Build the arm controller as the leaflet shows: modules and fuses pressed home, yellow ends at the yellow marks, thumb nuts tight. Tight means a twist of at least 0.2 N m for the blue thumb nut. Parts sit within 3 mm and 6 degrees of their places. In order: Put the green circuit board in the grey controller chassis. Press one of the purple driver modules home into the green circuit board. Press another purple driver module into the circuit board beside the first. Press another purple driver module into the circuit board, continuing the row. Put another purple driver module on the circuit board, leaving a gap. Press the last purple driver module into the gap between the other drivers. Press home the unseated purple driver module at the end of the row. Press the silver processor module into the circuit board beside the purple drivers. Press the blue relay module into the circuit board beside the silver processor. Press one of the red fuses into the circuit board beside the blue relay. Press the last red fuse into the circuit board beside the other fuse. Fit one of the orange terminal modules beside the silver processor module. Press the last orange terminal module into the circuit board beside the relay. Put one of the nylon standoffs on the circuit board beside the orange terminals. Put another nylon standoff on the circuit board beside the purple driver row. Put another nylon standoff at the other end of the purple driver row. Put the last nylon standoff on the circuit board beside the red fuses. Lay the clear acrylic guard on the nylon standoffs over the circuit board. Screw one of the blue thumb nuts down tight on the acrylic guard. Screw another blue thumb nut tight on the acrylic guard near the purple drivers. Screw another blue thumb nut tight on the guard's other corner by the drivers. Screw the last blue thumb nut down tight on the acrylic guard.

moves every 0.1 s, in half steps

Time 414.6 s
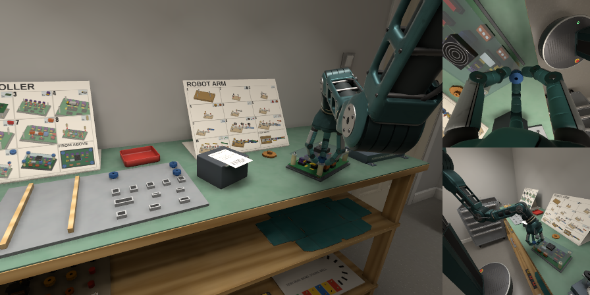C520 R578569421500600500457500410023t500480653i517510653m484510654e561519340

R500500500500510500500t500505497i495497497m507496496
R500500500500544500500t500510495i489494494m512493493
R500500500500580500500t500512495i486492493m515491492
R500500500500598500500t500512495
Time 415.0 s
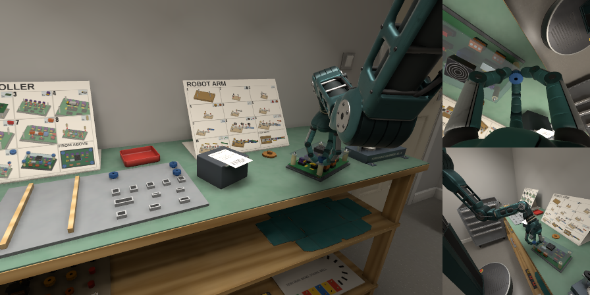C520 R578569421500600500425500434020t500481652i516509652m485509652e559518343

R500498500500602500500i488493494
R500498500500600500500
R500500500500600500500
R500498498498600498500
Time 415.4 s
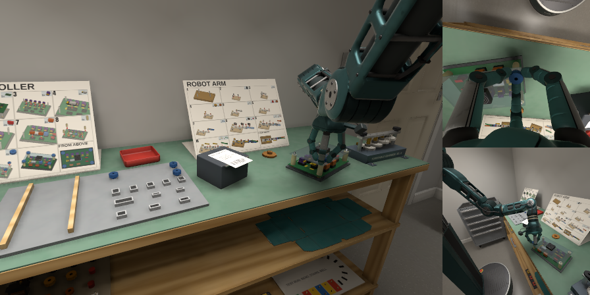C520 R578569421500600501400500503020t500481652i516509652m484509653e558511353

R500498498498600500500
R500500500498600500500
R500498498500594500500
R499498496500558500500
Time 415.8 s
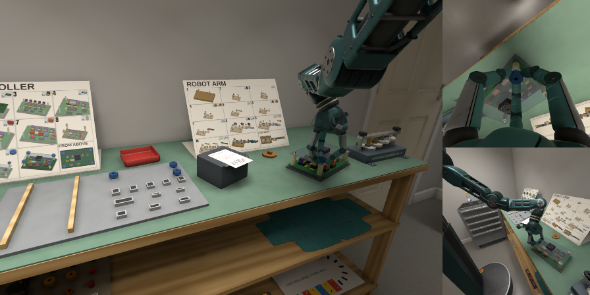C520 R578569421500600501426500567020t500482652i516509652m484509653e560498367

R500498498498520500500
hold
R500498498500500500500
hold
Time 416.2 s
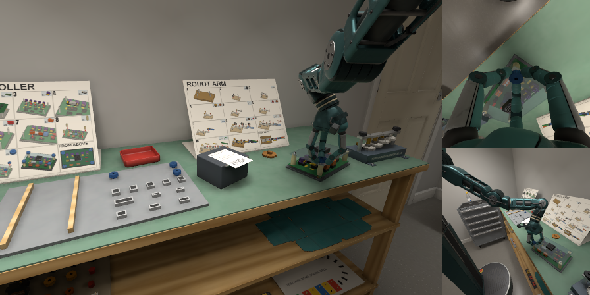C520 R578569421500600500429500570020t500482652i516509652m484509653e560495369

Rt500508496i491495495m511493494
R500498498500496500500t500503499i497498499m504498498
R500498498500494500500t500499500i501500500m499500500
R500498498500494500500t500499500m499501500
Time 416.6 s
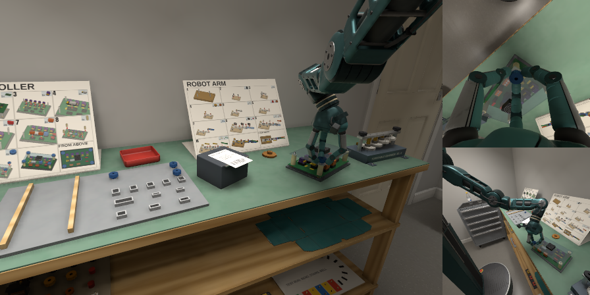C520 R578569421500600500427501568023t500480653i517510652m483510653e560496369

R500500498500488500500t500498500i501501500m499501500
R500500500500454502500t500498500i502501500m499501500
R498500502500418502500t500498500
R500500500502402500500
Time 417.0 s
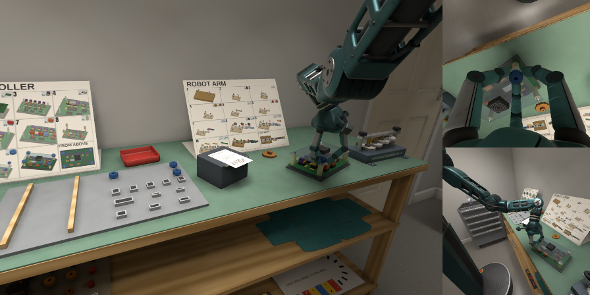C520 R578569421499600500405499533027t500478653i519511652m481511653e559503363

R500500498502400498500
R500500498500398498500t500499500m498501499
R500500500500398500500
R500502500500398500500
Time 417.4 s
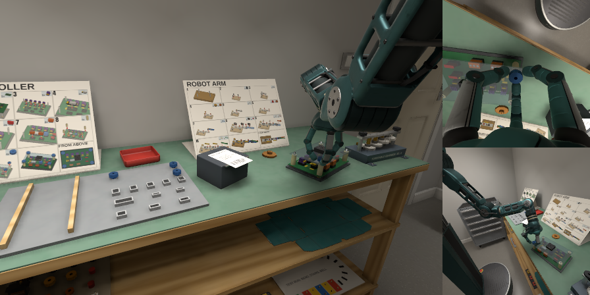C520 R578569421500600499409500458029t500477653i519511652m480512652e558514350

R500502500502400500500i501500500
R502500500502400502500
R502498500500406500500
R502498500502442500500
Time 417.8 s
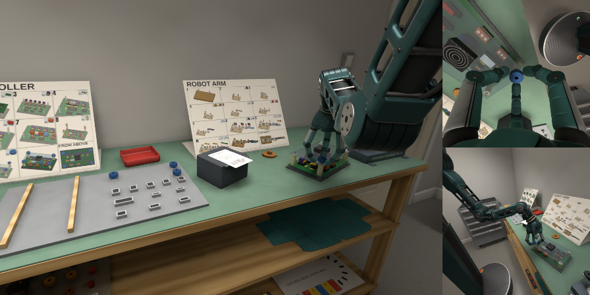C520 R578568421500600500457500409030t500477653i520511652m479512652e560519341

R502502500502480500500m501500500
R500502500500496500500
hold
hold
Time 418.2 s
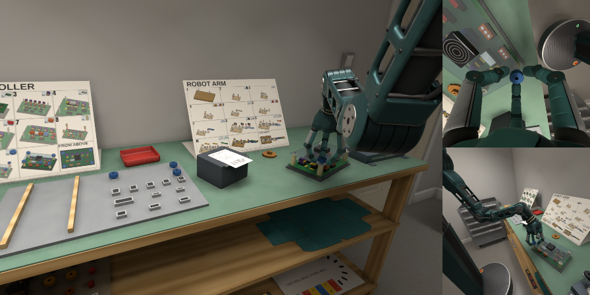C520 R578569421500600500461500408029t500477653i520511652m480512652e561519340

R500500498500502500500t500503500i498499500m502499500
R500500498500504500500t500505500i496498500m504498500
R500500500500506500500t500505500
R500500500500506500500t500501500i496498500m504498500
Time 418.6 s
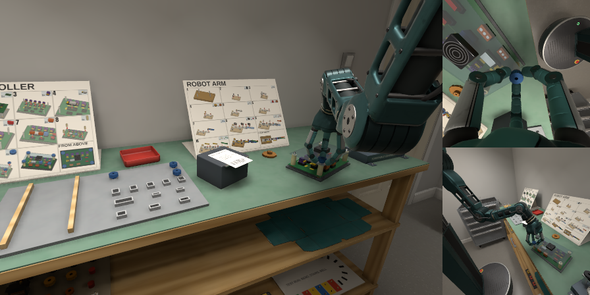C520 R578569421500600500458500409024t500480653i518510653m482510653e561519340

R498500500500504500500t500502499i497498499m502499499
R498500500500510500500t500507497i492495496m507496496
R500502500498544502500t500511495i487493493m512493494
R500502500498580502500t500512494i486492492m513492493
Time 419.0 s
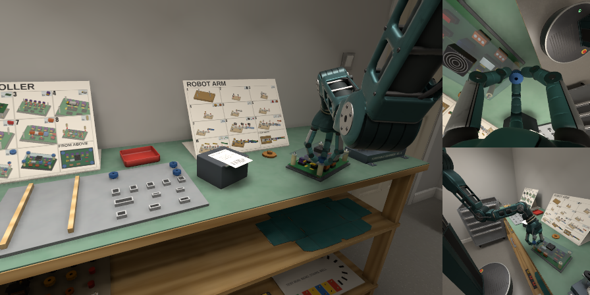C520 R578569421499600500438499421021t500481652i516509652m484509652e560518341

R500500498500598500500
R498498498500602498500t500511495
R498500500500600498500
R498500500500600500500i488493494
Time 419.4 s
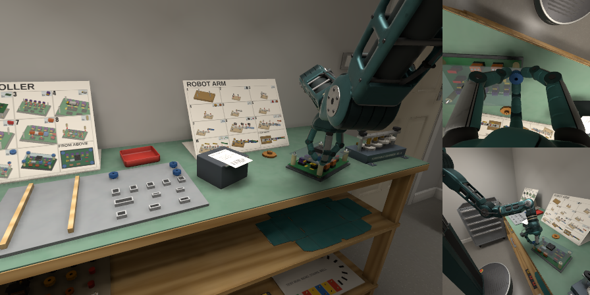C520 R578569421500600501401500484020t500481652i516509652m484509652e558513350

R498498498500600500500
R498498500498602500500
R498500500498600500500
R500498498498594500500
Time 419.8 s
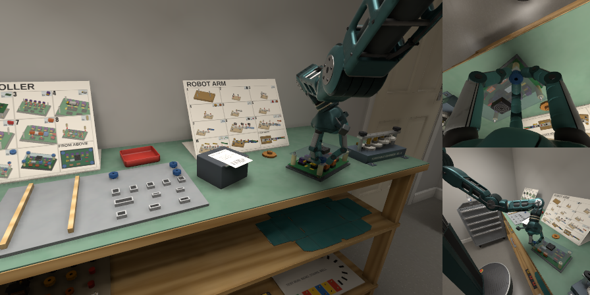C520 R578569421500600500417500556020t500481652i516509652m484509652e559502364

R500498498500558500500
R500498498500520500500
Rt500509497i490494495m510494495
Rt500507497i492495496m508495496
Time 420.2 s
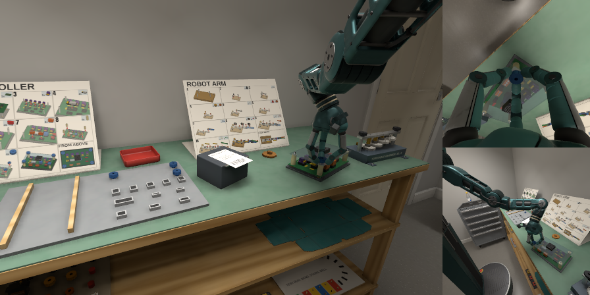C520 R578569421501600500428500569021t500482652i516509652m484509652e560496369

Rt500506498i493496497m507496497
Rt500502499i498498499m503498499
R500500500500496500500t500499500i501500500m500500499
R500500500500494500500m499500500
R500500498500488500500t500498500i501501500m499501500
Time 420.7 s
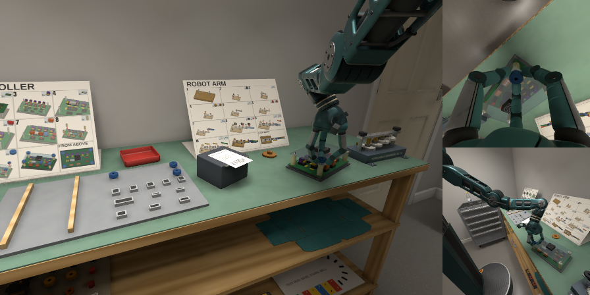C520 R578569421500600500426500568024t500480653i517510652m482510652e560496368

R498500500500456500500m499501500
R498500500500420500500t500499499
R500500500500402500500
R500500500500398500500i501500500
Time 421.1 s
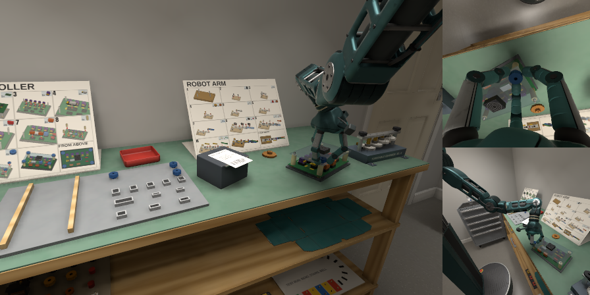C520 R578569421500600500403500523026t500479652i518510652m481511652e558506359

R500500500500398500500
R500500498500400500500
R502500498502400500500
R500500500502398500500
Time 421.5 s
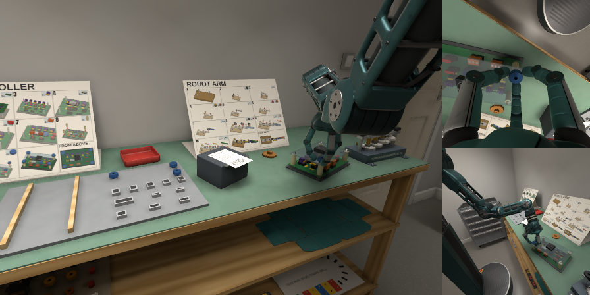C520 R578569421500600500414500450027t500478652i519511652m481511652e558516346

R500500500500400500500
R500500500500406500500t500500501
R502500500502442500500
R502500500502480500500
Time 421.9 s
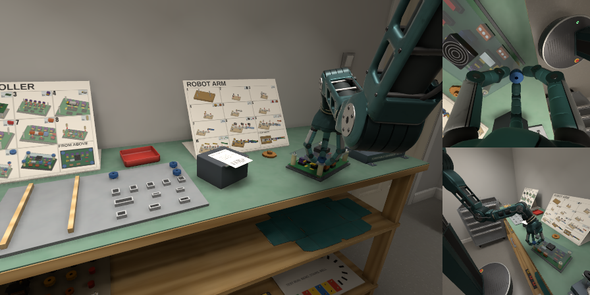C520 R578569421500600500460500409027t500478652i519511652m481511652e561519340

Rt500499500i501500500
Rm499500500
Rt500503500i498499500m502499500
R502500498500502500500t500505500i496497500m504498500
R502500500500504500500t500505500
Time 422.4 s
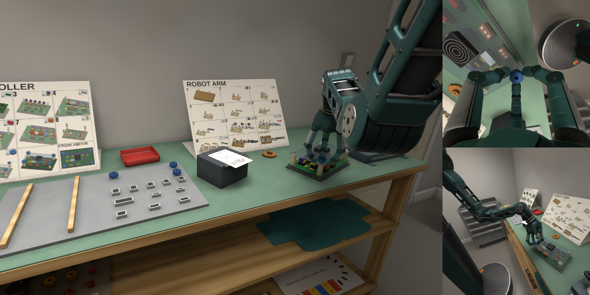C520 R578569421500600500460500408024t500480653i518510653m482510652e561519340

R500502500500504500500t500501500i495497500m504498500
R498502500500504500500t500503498i496498498m503498498
R498502500500504500500t500507497i491495495m508496496
R500500500498512500500t500512495i486492492m512493493
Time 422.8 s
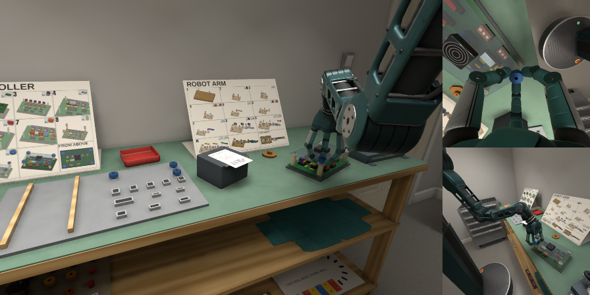C520 R578569421500600500458501409021t500481653i517510653m484509652e561519340

R500500500498546500500t500509497i490494495m508495496
R498500500500580500500
R498500498500596500500i490494495m509495496
R498500498500600500500t500510496i488493494m511494495
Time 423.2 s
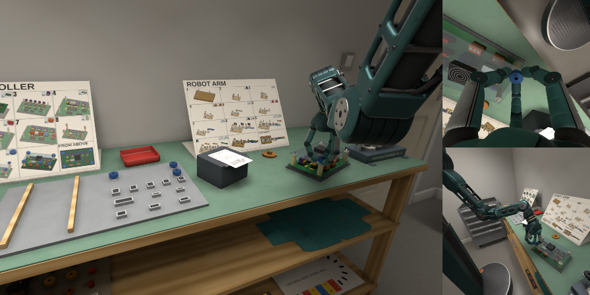C520 R578569421500600500419500441021t500481653i516509652m484509652e559516345

R500500500500602500500t500511495i487492493m512493494
R500500500498602500500
R498500498498602500500
R498500498498600498500t500511495
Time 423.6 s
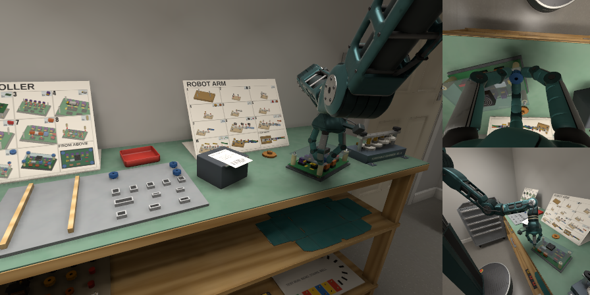C520 R578569421500600501401499513020t500482653i516509652m484509652e558508357

R498500500498600500500
R498500498500594500500
R500498498500558500500
R500498498498522500500
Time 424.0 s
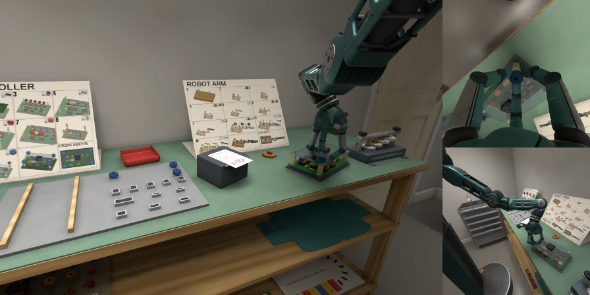C520 R578569421500600500427500569020t500482652i516509652m484509652e560496368

hold
hold
R498498498500496500500t500508496i490494495m510494495
R498500500500494500500t500503499i497498499m503498499
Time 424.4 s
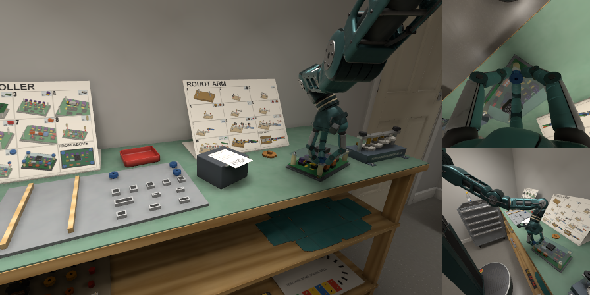C520 R578569421500600500428501570020t500482652i516509652m484509652e560495369

R498500500500494502500t500499500i501500500m499500500
R500498498500488502500t500499500i501501500
R500500500502454500500t500498500i502501500m499501500
R498502500502418500500t500498500i502501500m498501500
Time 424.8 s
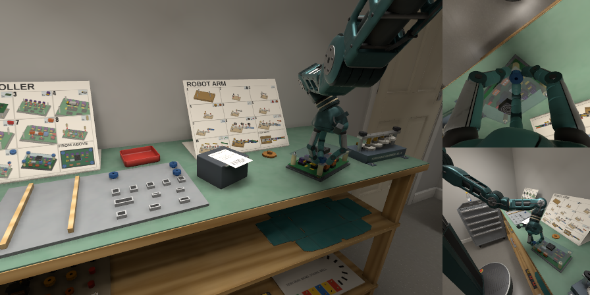C520 R578569421500600500418500557024t500480653i518510653m482510652e559499366

R498500500500402500500t500498500i502501500
R500500500500398500500t500498499m498501499
R500500500502398500500t500499500
R502500500502400500500m500500499
